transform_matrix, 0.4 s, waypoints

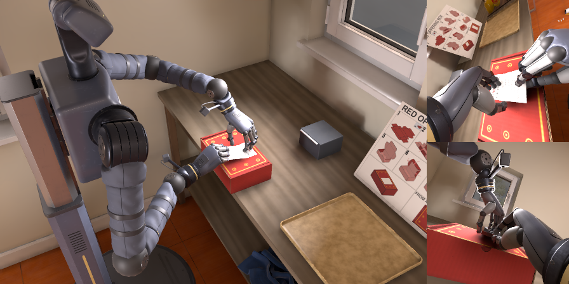R 438 -28 859, 85 25 -45, 49 -13 86, 0, tips 15 38 124, 16 56 125, 6 44 68, -10 42 60, -21 40 55. L 505 -11 850, -2 2 -100, -47 88 3, 42, tips 15 -17 124, 21 -73 125, 4 -74 125, -12 -77 122, -28 -78 109. Base. Camera -63 -1022 1808, 33 71 -63, 89 -45 -5
right matrix: -0.158 0.495 0.855 0.438 0.960 -0.127 0.251 -0.028 0.233 0.860 -0.455 0.859; gripper: 0.000; thumb: 0.015 0.038 0.124; index: 0.016 0.056 0.125; middle: 0.006 0.044 0.068; ring: -0.010 0.042 0.060; little: -0.021 0.040 0.055
left matrix: -0.882 -0.471 -0.015 0.505 -0.471 0.882 0.025 -0.011 0.002 0.029 -1.000 0.850; gripper: 0.042; thumb: 0.015 -0.017 0.124; index: 0.021 -0.073 0.125; middle: 0.004 -0.074 0.125; ring: -0.012 -0.077 0.122; little: -0.028 -0.078 0.109
base: 0.000 0.000 0.000

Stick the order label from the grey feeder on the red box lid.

right matrix: -0.158 0.497 0.853 0.439 0.959 -0.128 0.252 -0.029 0.234 0.858 -0.456 0.858; gripper: 0.007; thumb: 0.016 0.030 0.124; index: 0.015 0.060 0.125; middle: 0.006 0.044 0.071; ring: -0.010 0.041 0.063; little: -0.021 0.039 0.059
left matrix: -0.882 -0.470 -0.033 0.504 -0.472 0.881 0.048 -0.009 0.007 0.058 -0.998 0.838; gripper: 0.052; index: 0.021 -0.085 0.126; middle: 0.004 -0.083 0.128; ring: -0.012 -0.076 0.122
